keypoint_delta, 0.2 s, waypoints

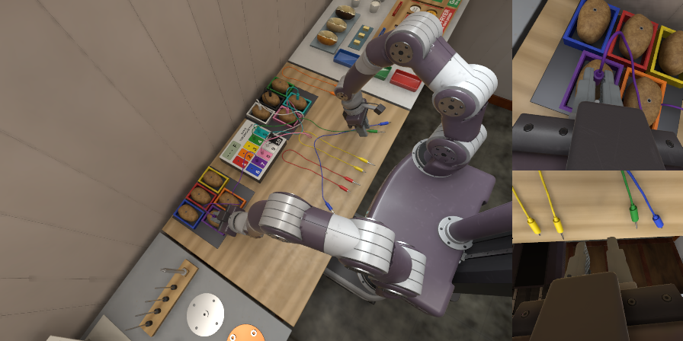R 300 919 529, 42 89 -19, 38 2 92, 26. L -257 940 215, -72 64 27, 36 1 93, 12. Base. Camera 1017, -11 92 38, 99 12 0

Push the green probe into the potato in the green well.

R521514539504501503503499504 L499501500496500490504500511 B501500500
